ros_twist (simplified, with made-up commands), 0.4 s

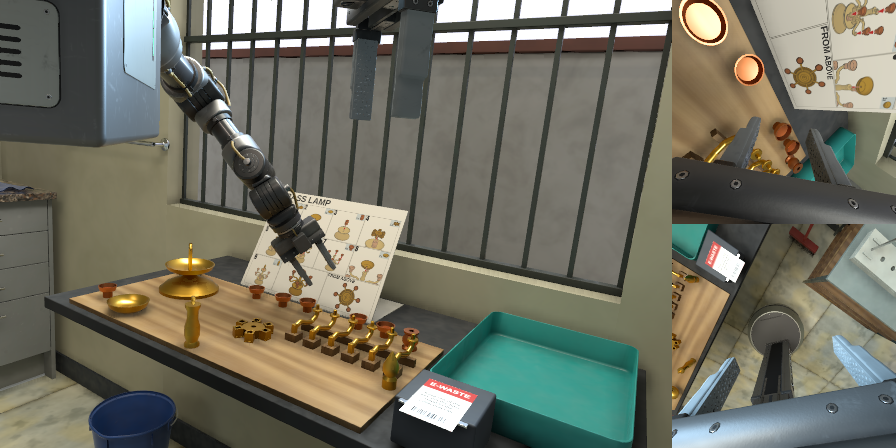R 349 -164 466, 0 0 -100, 0 -100 0, 110. L 453 474 127, 59 4 -80, 80 5 59, 55. Camera 214 -571 437, 24 95 -18, 97 -23 8

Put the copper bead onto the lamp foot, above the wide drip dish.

right_twist: {linear: {x: 0.000, y: 0.000, z: 0.000}, angular: {x: 0.00, y: 0.00, z: 0.00}}
right_gripper: {position: 0.110}
left_twist: {linear: {x: 0.226, y: -0.183, z: -0.027}, angular: {x: 0.10, y: 0.75, z: -0.80}}
left_gripper: {position: 0.054}
